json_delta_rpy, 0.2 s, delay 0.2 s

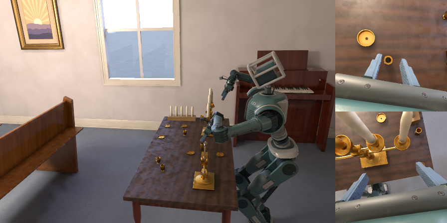R 308 -397 281, 41 0 -91, 1 -100 0, 110. L 444 30 92, 48 -13 -87, -26 -97 0, 43. Base. Camera 358 1755 930, 18 -92 -34, -98 -18 -3

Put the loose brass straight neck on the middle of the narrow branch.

{}
